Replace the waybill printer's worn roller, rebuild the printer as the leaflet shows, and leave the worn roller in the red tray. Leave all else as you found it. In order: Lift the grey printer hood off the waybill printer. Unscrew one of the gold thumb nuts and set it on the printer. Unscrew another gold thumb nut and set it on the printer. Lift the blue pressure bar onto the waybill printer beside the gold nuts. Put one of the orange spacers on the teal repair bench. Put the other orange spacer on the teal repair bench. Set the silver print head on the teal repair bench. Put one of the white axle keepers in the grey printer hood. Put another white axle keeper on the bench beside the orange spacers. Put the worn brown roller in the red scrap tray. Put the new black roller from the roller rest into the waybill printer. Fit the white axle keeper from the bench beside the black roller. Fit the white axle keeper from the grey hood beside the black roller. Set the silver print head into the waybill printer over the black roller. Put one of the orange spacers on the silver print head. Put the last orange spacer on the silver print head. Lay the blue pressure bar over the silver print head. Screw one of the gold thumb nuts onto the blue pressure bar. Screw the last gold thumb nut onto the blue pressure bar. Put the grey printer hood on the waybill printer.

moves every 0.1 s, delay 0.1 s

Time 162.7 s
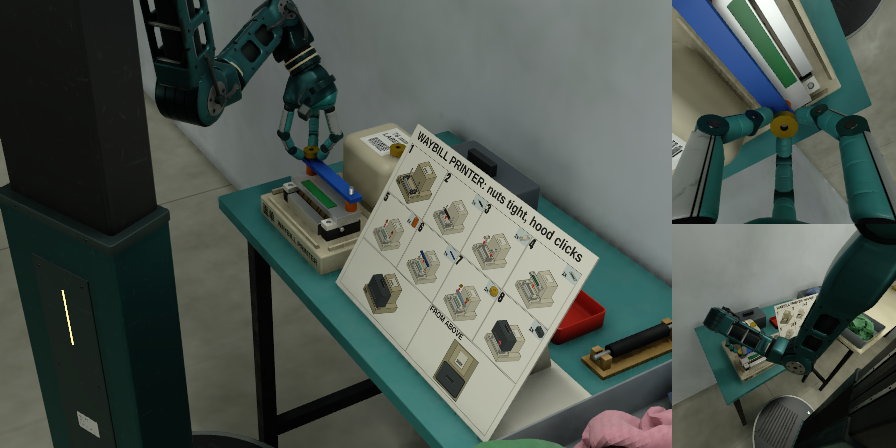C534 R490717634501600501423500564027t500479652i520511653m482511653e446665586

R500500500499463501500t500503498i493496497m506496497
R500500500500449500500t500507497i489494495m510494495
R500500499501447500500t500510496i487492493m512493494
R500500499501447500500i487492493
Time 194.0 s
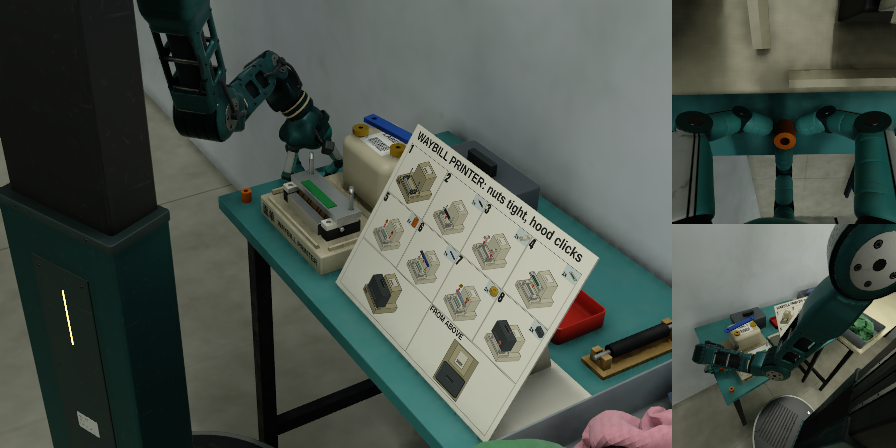C534 R487750660500600500400500503026t500479636i519511636m482511636e449680599

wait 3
R500494500i501500500
R500486500
R500474500
R500464500
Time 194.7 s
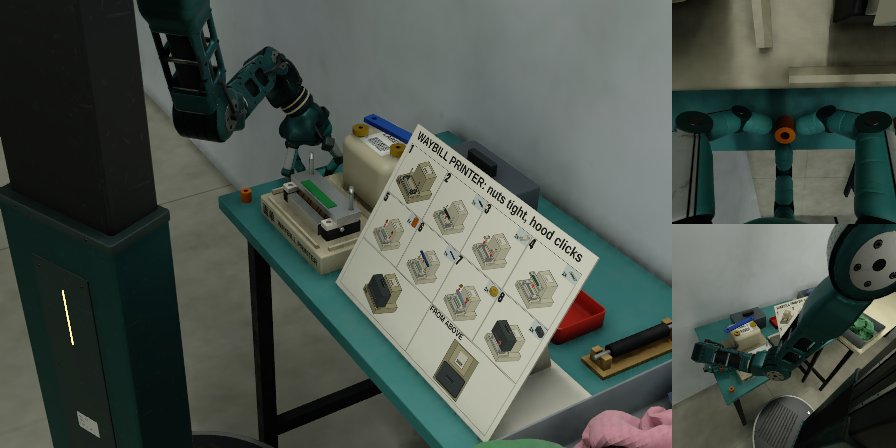C534 R487747660500600500400500503028t500478637i519511636m481511636e449680599

R500455500
R500452500t500497500i502501500m497501500
R500456498t500492500i507504500m493504500
R501462496500501500500t500488504i512507506m488507506
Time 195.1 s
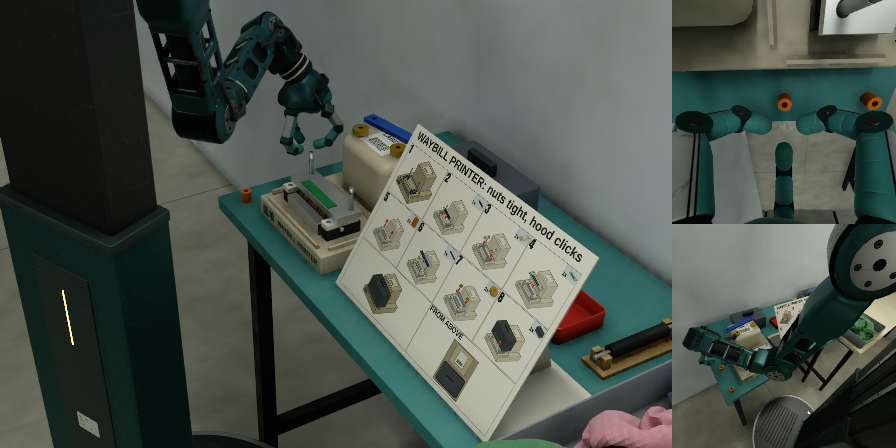C534 R487728660500600500400500503029t500477637i520511636m480511636e449680599

R503467491500503500500t500486510i515509513m485509513
R504470486499505500500t500483515i512507513m488507513
R506474481499507500500t500488511i510506510m490506510
R507479477500508500500i505503505
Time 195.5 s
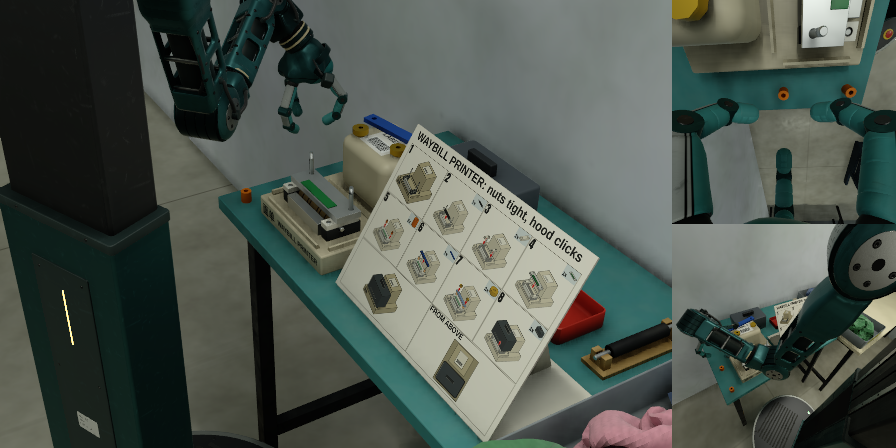C534 R487715657501600500400500506059t500463644i533519645m467519646e449680600

R508488471500510500500
R509496467499512501500
R510503466499512501500
R510508467499512500500
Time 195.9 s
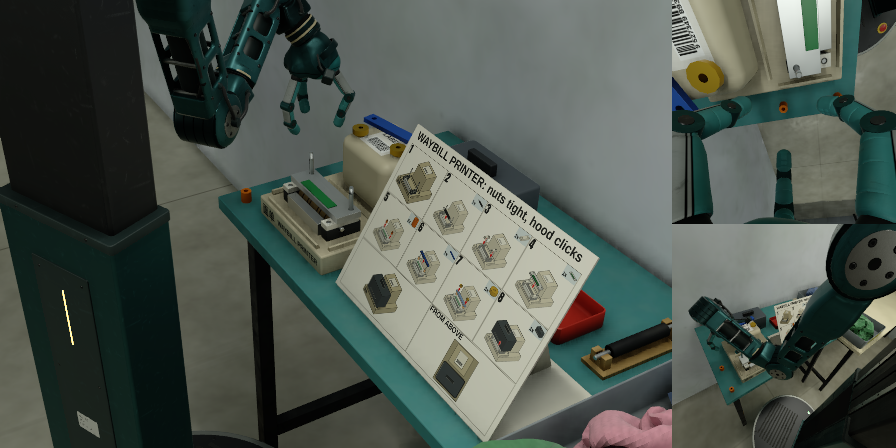C534 R491707644500600500403500523076t500454652i540523652m459523652e450681595

R509512468499511499500
R508515470500511499500
R508519472500510500500
R507522474499509500500
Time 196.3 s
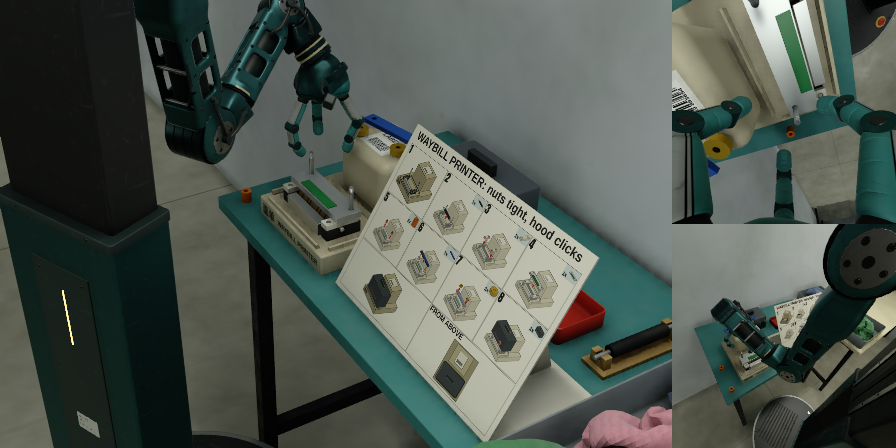C534 R495712630500600500408500539076t500454652i540523653m459523652e447683586

R506524480499507500500
R504525486500505500500
R502523491500503499500
R502520494500502499500
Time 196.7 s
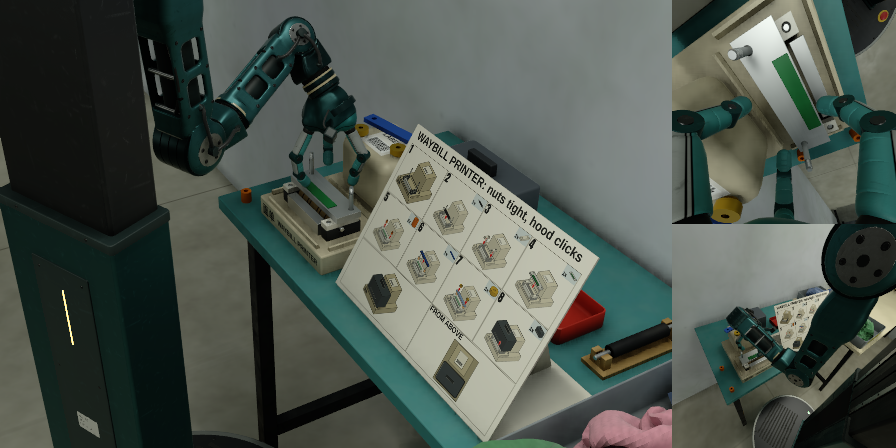C534 R497721621500600500413500549076t500454652i540523653m459523652e444683580

R501515496
R500510498500501500500
R500505500
R500502500
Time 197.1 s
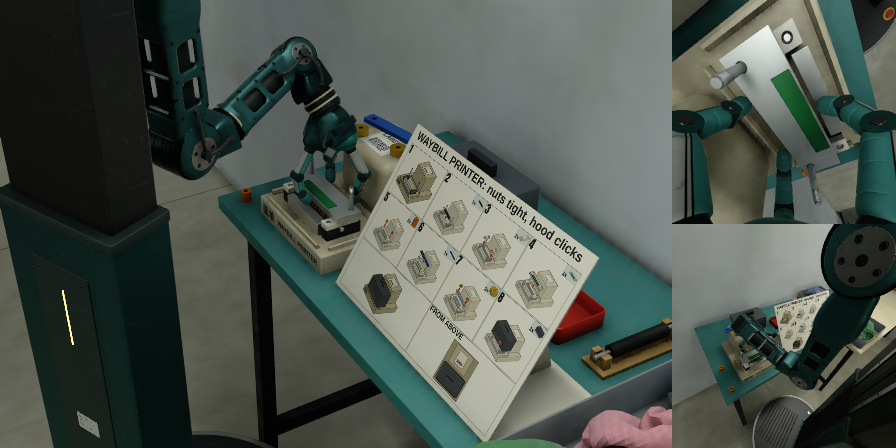C534 R498729619500600500414500551076t500454652i540523653m459523652e442683578

hold
hold
R500501500t500503499i498499499m502499499
R500503500t500508493i493496492m507496492
Rt500511488i490494487m510494487
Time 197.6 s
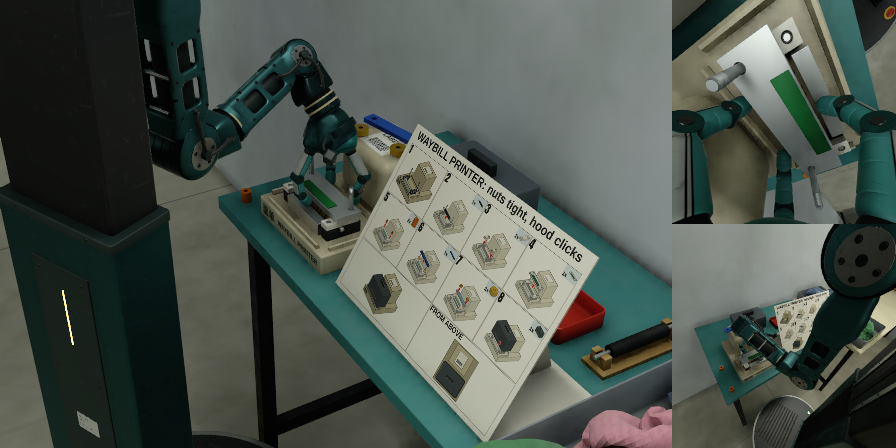C534 R498730619500600500414500551076t500455652i540523652m460523652e442683577

R500501501t500509491i495497496m506497496
Rt500505501i493496502m504498503
Rt500505505i487493503m509495504
Rt500507504i483490499m513493500
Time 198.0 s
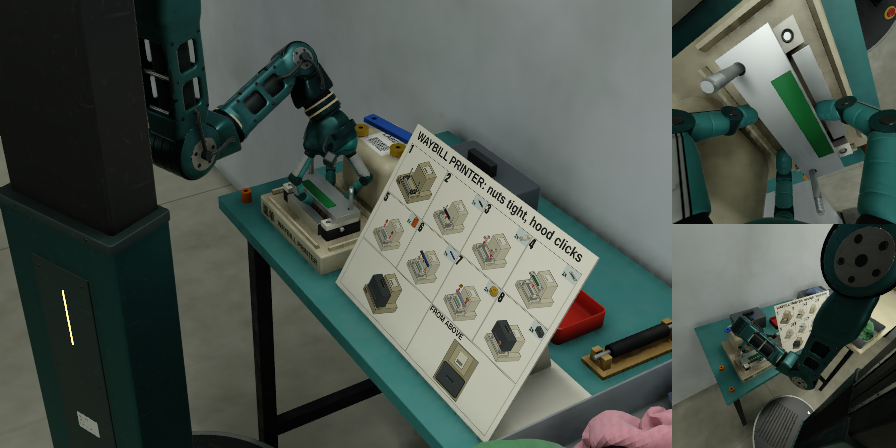C534 R498731619500600500414500551062t500464643i537521647m467519646e442683577

Rt500508500
Rt500509495i482489492m512493493
hold
hold
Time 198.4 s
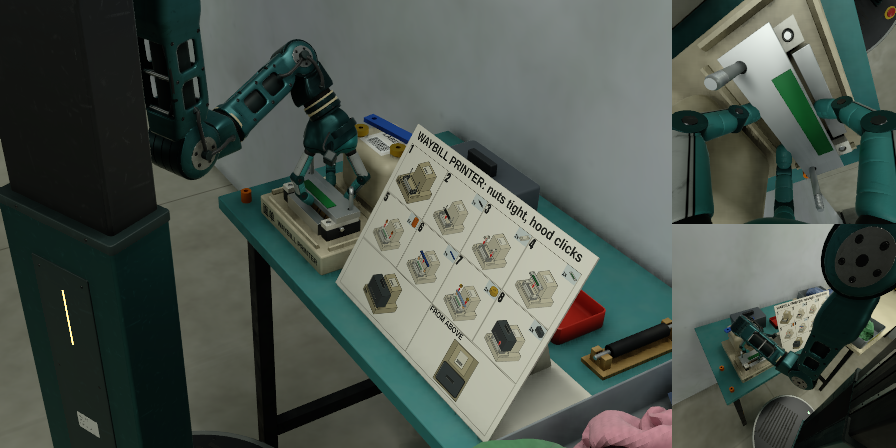C534 R498730619500600500414500551058t500465648i536521650m470517649e442683578

Rt500506497m510494495
R499499499
R499494499
R500488499
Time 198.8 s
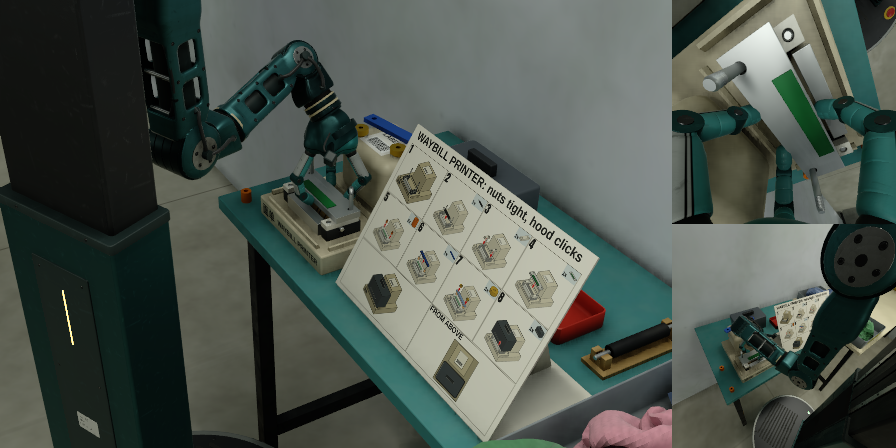C534 R498731619500600500414500551056t500466646i537521648m471517646e442683578

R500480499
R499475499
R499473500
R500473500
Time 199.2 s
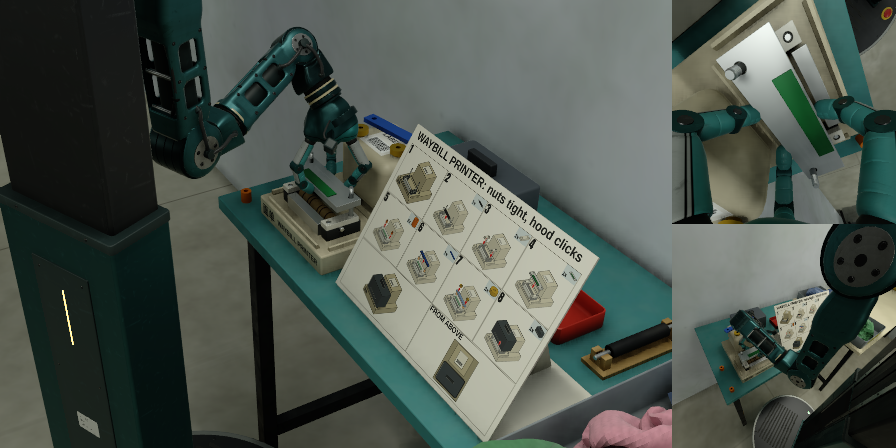C534 R498723619500600500414500551056t500467645i537521648m472516646e443683579

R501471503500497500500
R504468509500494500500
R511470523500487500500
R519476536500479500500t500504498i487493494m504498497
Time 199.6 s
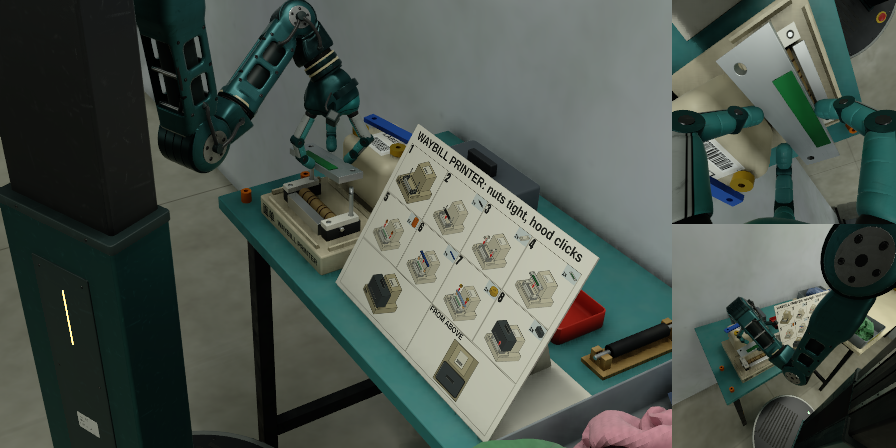C534 R499713620501600500413500549053t500468645i537521648m474515645e447683583

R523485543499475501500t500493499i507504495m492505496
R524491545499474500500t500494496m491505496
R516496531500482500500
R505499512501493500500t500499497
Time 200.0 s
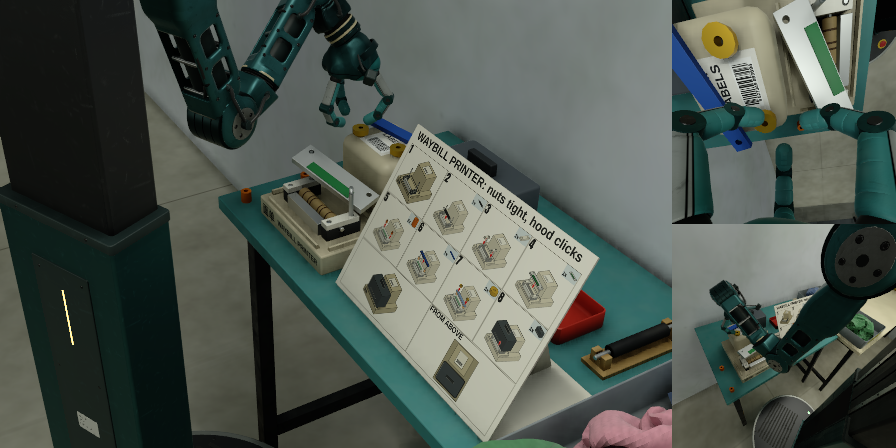C534 R508703638500600499401500514044t500467642i525514639m475514639e457680597

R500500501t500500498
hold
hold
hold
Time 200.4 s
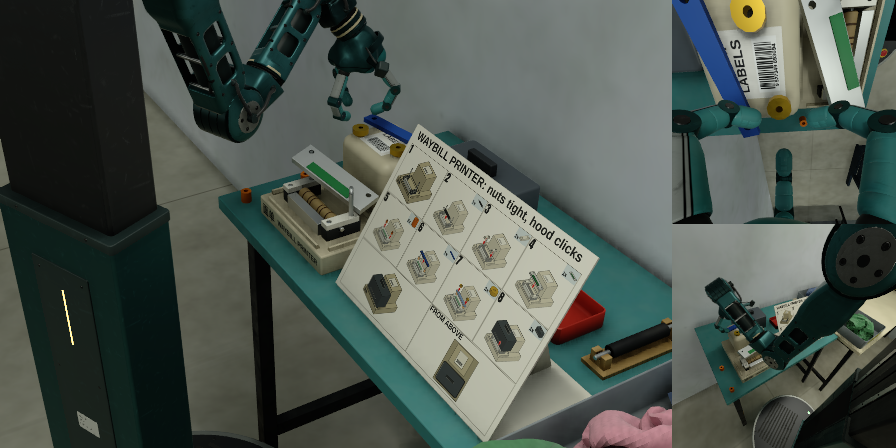C534 R510703641500600499400500508050t500467638i529517638m472516638e458679598

R499498499501501500500t500498503i503501504m497502504
R496496495502501500500t500494509i507504511m492505511
R491497489505503501500t500489513i510506513m489506514
R486499483509505501500i508505510
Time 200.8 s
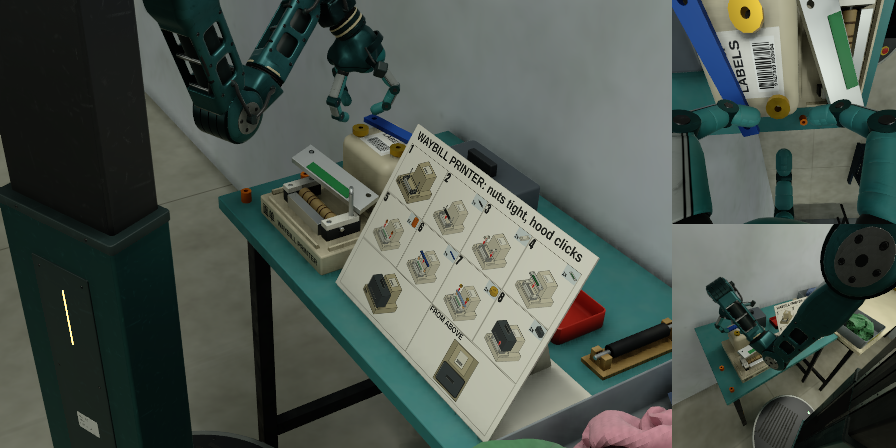C534 R509702641500600500400500509053t500465640i530518640m470517640e457679597

R482505478512507501500t500495505
R480510475513508501500
R481515477512508500500
R484519481510506500500t500498501
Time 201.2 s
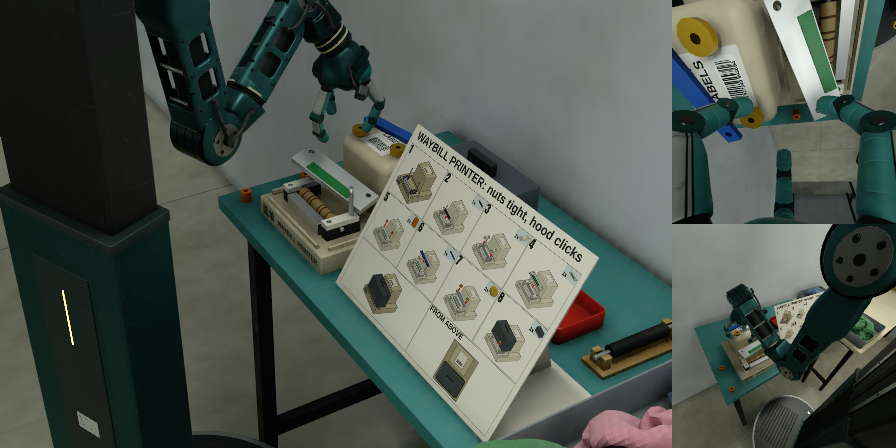C534 R503703633500599515401497517075t500456652i540523653m460523653e448683584

R489522488507504500500
R494522494
R498518498501501500500
R500512499
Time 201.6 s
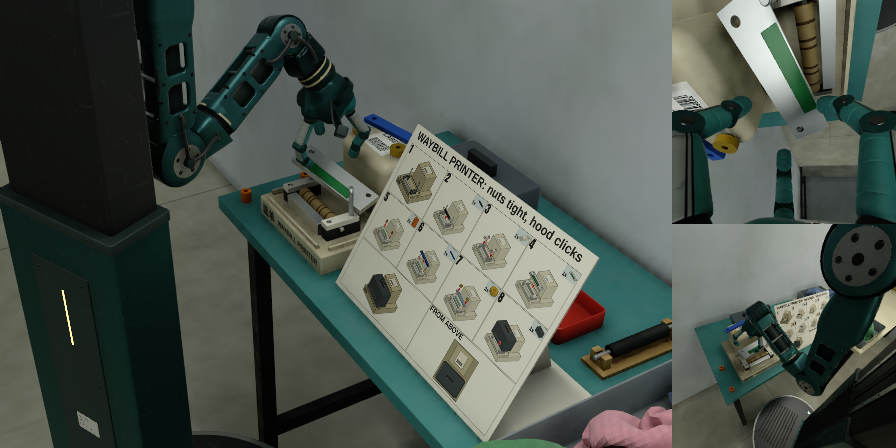C534 R497711627501596528403494524076t500454653i540523653m460523653e437683572

R500506499
hold
hold
R500503501
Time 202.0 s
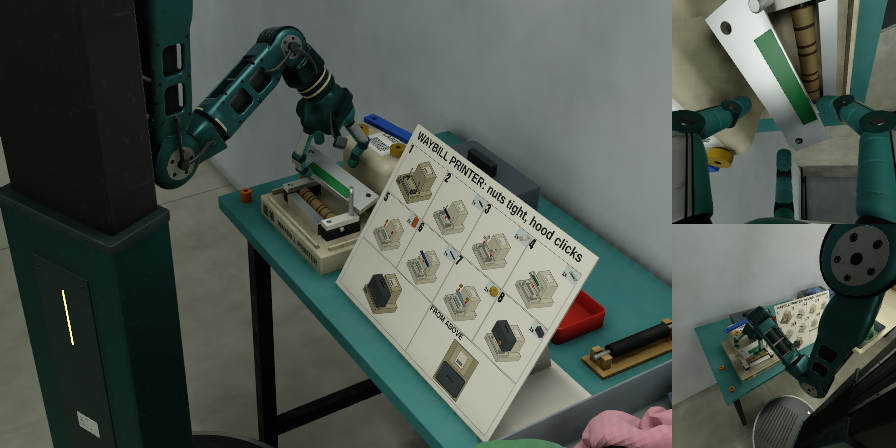C534 R496716626501596528403494525076t500453653i540523653m460523653e435683570

R501506501
R501507501
R500506502
R499507503
